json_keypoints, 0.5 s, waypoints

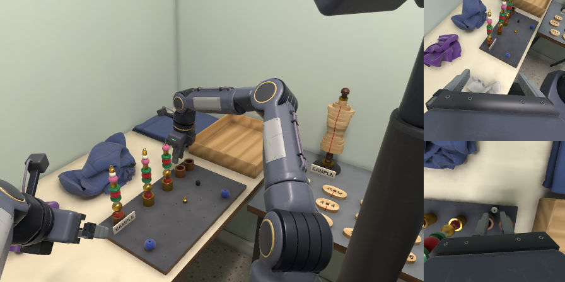R 516 -566 849, 17 0 -98, 0 -100 0, 26. L 441 -32 1028, 18 -63 -76, -96 -27 0, 110. Camera 35 284 1489, 33 -80 -51, -91 -40 3
{"right": {"points": [495.4, -565.9, 967.0, 516.1, -542.8, 848.8, 516.1, -589.1, 848.8]}, "left": {"points": [419.7, 43.6, 1118.7, 378.4, -49.7, 1028.1, 503.4, -14.3, 1027.8]}}

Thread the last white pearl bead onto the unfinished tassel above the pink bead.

{"right": {"points": [510.7, -566.4, 930.8, 531.2, -551.0, 812.6, 531.2, -581.2, 812.5]}, "left": {"points": [420.1, 43.4, 1118.6, 378.7, -49.9, 1027.9, 503.8, -14.4, 1027.6]}}
